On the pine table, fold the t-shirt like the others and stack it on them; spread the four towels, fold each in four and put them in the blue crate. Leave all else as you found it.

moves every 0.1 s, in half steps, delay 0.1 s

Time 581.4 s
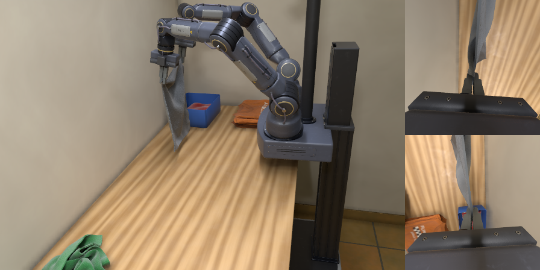C525 R464604677478597506406477526003e549557703 L447613618478597506594523474003e517557559

R428500520506502520500 L424516518505502522500
R428502523506502520500 L425514521506500520500
R425506523506500520500 L425512521505500518500
R425510523506500520500 L426514519504500519500
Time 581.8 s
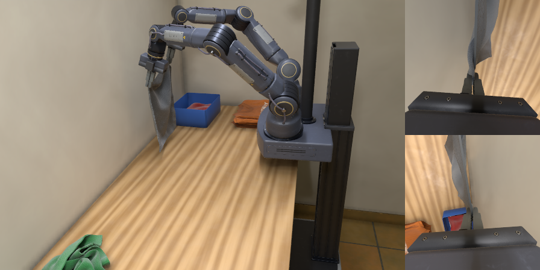C525 R448605681465593510410464526003e543561701 L431616622466593510590536474003e510562564

R431516522504500519500e466532497 L430518519506500520500e469534518
R450530518506500520500e482524510 L451532514506498520500e478524505
R477540509505500518500 L478542505504498517500e492512490
R521538497 L522540492501500506500
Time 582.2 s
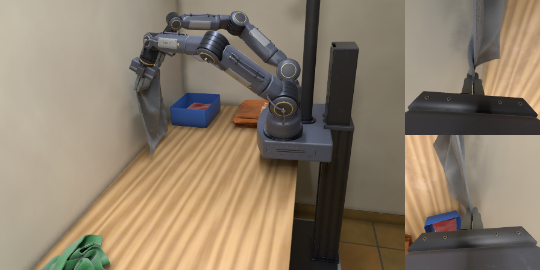C525 R438612684453587514416451524003e539565702 L421624625454588513584548476003e506566565

R555530488498500499500 L556532484497500493500
R576526482497500493500 L573526478495500485500
R578522481497500491500 L573522478494500480500
R576528482498500489500 L568526479494500477500
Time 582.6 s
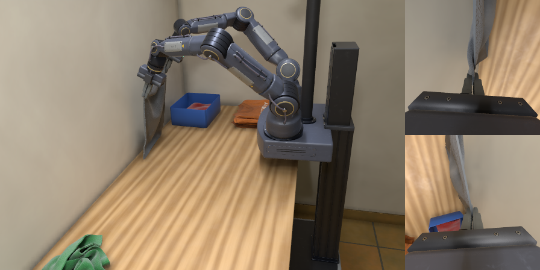C525 R449617681456589512415454524003e547560705 L432628622461591511588541475003e510563560

R576538482497500486500 L565532480492500476500
R571546482497500486500 L559538483492500476500
R567548484494502487500 L556540484493500474500
R565550484496502488500 L556542484493500474500
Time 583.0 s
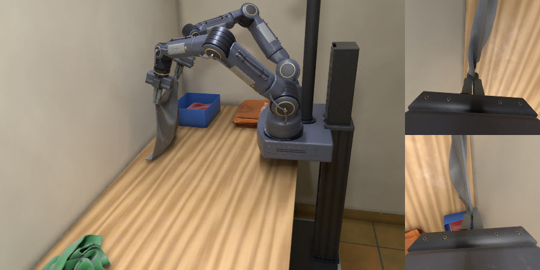C525 R463626677464593510411462525003e553557707 L444636618477597507593524473003e511563559

R566550483497500486500 L556542484494500477500
R566548483496500488500e510500511 L556542484492500478500
R567548484496500488500e510500514 L556542484492498478500
R565548484497500491500 L555542485493500481500
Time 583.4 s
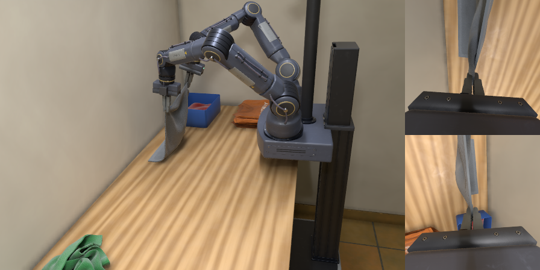C525 R476636673471595508408470527003e556556709 L455645615492600502596508472003e510564558

R563550483498500489500 L556544484494500480500
R561550482498500489500 L553544484496500481500
R563550483498500489500 L553544484494500480500e485520493
R560550484497500491500 L555546485493500481500
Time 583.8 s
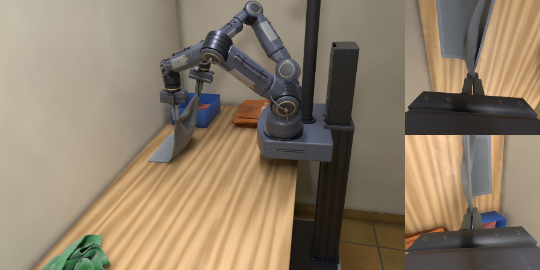C525 R488647670478597507407477527003e557555710 L466654612506600499596494472003e508566556

R560552484497500491500 L555546485493500481500
R559554483497500491500 L552546486495500482500
R559554483497500491500 L550548485496500483500
R556554484498500492500 L547548485496500483500
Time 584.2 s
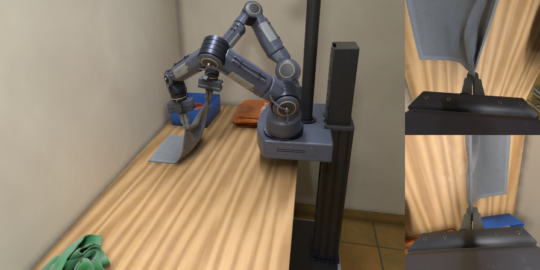C525 R500658666484599504405483527003e556556710 L476664609518598495594481473003e506569556

R556556486498500492500 L546550487495500485500
R554556487498500492500 L544550488495500485500
R554558487498500492500e468522501 L546552487495500485500
R550560485498500492500e465526499 L546552487495500485500
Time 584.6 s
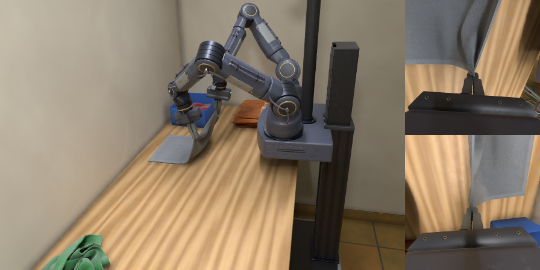C525 R511670664489599503405489528003e551559709 L485675607529595492592470473003e502574556

R552560486497500493500 L546552487495500485500
R552560486497500493500 L546550487495500485500
R552560486497500493500 L546546487496500488500
R549562486498500492500 L546546487498500489500
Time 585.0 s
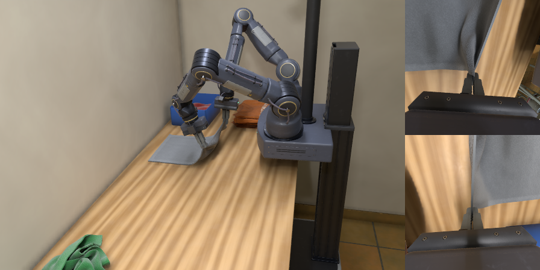C525 R521683661494600502404494528003e543564706 L495685604538592489588460475003e498581557

R547562485498500492500 L546546487498500489500
R546562487497500493500 L546544487498500489500
R544560488497500493500e453550484 L546544487496500488500
R543556489e454552487 L544542488496500488500
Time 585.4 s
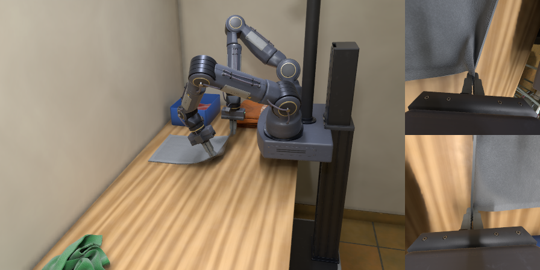C525 R530696658499600500404499528003e533573702 L504695601545588487585453475003e495587557

R533548490498500496500 L534538491497500491500e484538499
R526536493 L526530493498500492500
R519526496499500497500 L519522496499500494500
R511512498 L511510498
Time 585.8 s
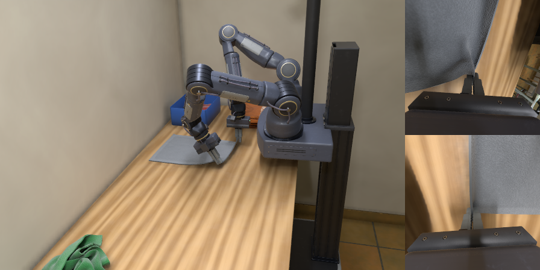C525 R535704656501600499404501528003e527581700 L509702600550585486582448476003e493593558

hold
hold
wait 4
L499498502
hold
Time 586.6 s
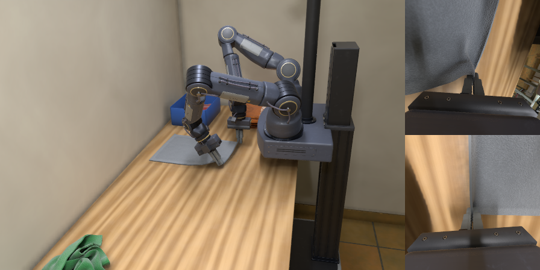C525 R535704656501600500404501528003e526581700 L510702600550585485582448476003e493594558

L502498501
hold
hold
R504500500 L506500499
L511498498
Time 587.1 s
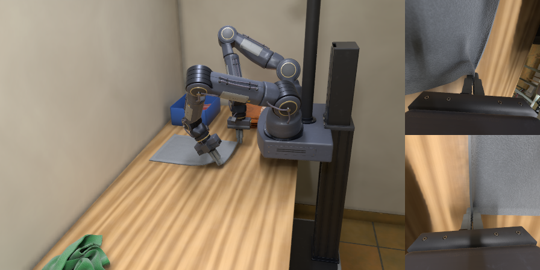C525 R535704656501600500404501528003e526581700 L510702600550585485582448476003e493594558

R503500502 L517498496
R505500503 L518498497
L523498498499500497500
R506498502 L521498497
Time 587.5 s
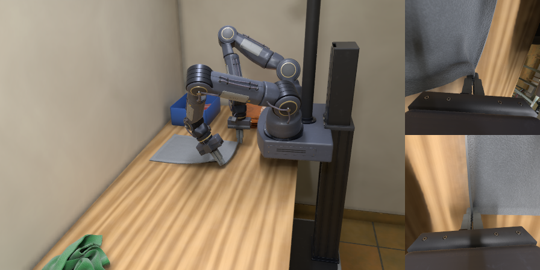C525 R536704657501600499404502528003e527581700 L513702599550585485582448476003e493593558

R506498502 L518498497
L513498499
hold
R502500501 L503500499
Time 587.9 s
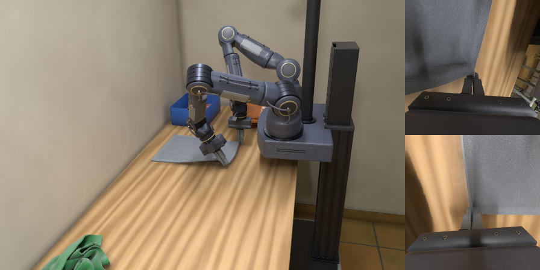C525 R537704657501600499404502528003e527581701 L515702599551585485581447477003e493592557

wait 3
L503498499
R502500501
R503500502
hold
hold
R502500501
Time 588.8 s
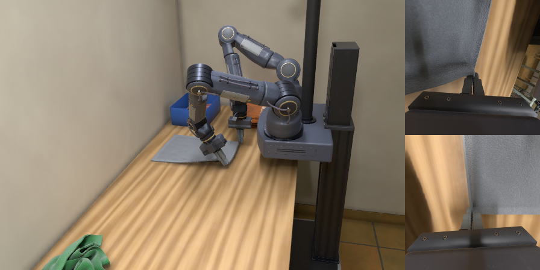C525 R537704657501600499404502528003e527581701 L516702599551585485581447477003e493592557

hold
R502500501500500500510 L503500499500500500510
R503500499500500500504 L503498499500500500504
R503500499500500500507 L503498499500500500507
L504496498
R503498499500500500512 L505496496500500500504
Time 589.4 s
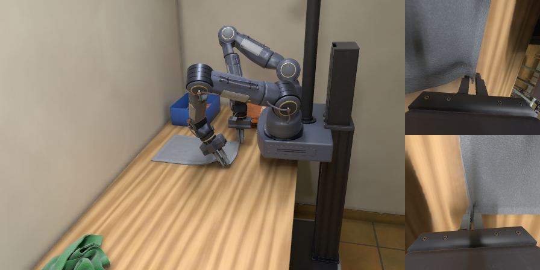C525 R537704657501600499404501528013e527581701 L516702599551585485581447477009e493592557

R506496499 L508494491
R508494498500500500507 L510494485499500502520
R511492498 L510494478
R511488498 L510492473501500503500
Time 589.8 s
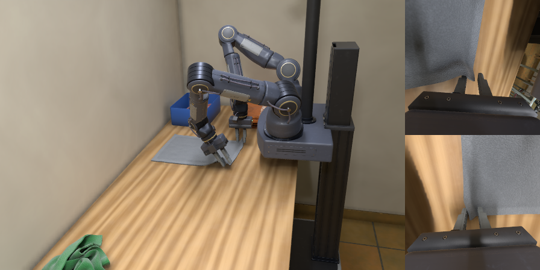C525 R538703657502600500404502528024e527581701 L517701596551585485582447477025e494590555

R509488497 L511490472502500504500
R509486497 L511488472503500507500
R508486498 L510488473502500508500
R506480499 L507482478502500511503
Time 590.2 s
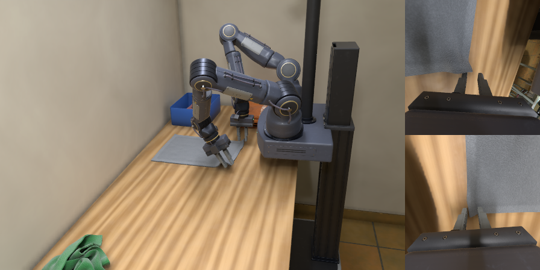C525 R539701656502600500404502528024e528578700 L519699590547587486584451476025e497585551

R503474499 L500474486505500515500
R502470501 L494470494505500518504
R502470501 L493470500505500518500
R500472500 L492472502505500515500
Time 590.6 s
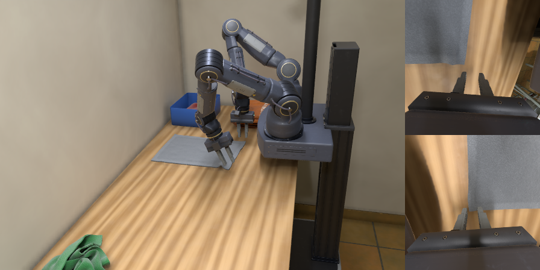C525 R539694656502600499404502528024e533572701 L518693588535593490589463474029e503576548

R500476500 L492474502502500511500
R499482502 L493480500502500508500
R499486502 L496486502501500506500
L496490502501500506500
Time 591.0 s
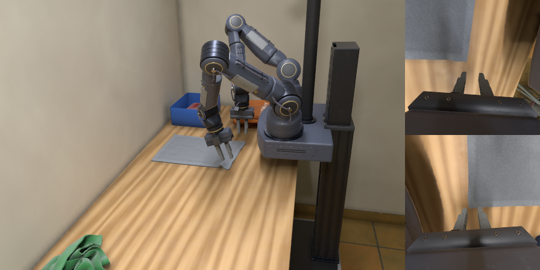C525 R539691657502600499404502528024e536568702 L516689588530595491591468474029e507571547

R500496500 L499494502501500503500
hold
hold
hold
L504504505
